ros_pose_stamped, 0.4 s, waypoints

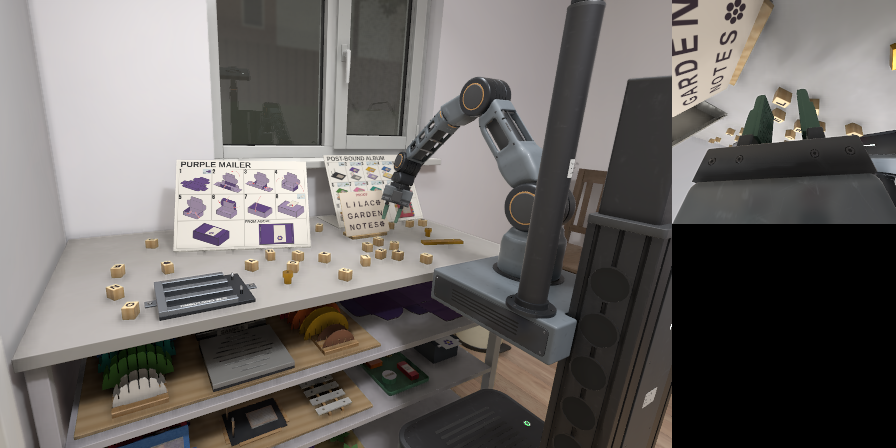R 528 69 824, 1 29 -96, -67 -71 -22, 32. Base. Camera -448 830 1119, 84 -47 -26, -48 -88 3
pose: {position: {x: 0.5276, y: 0.0688, z: 0.8238}, orientation: {x: -0.924, y: 0.354, z: 0.046, w: 0.137}}
gripper: {position: 0.0320}
base: {forward: 0.0000, left: 0.0000, turn_left: 0.000}

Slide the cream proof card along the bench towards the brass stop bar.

pose: {position: {x: 0.5747, y: -0.0323, z: 0.8489}, orientation: {x: -0.762, y: 0.590, z: 0.150, w: 0.221}}
base: {forward: 0.0001, left: 0.0000, turn_left: 0.000}
